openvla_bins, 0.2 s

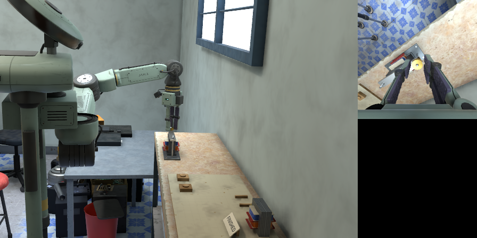R -35 29 1718, -5 97 23, 49 -17 85, 32. Base. Camera 531, 5 -97 -23

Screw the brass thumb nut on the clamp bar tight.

128 128 128 132 48 109 67 128 128 128
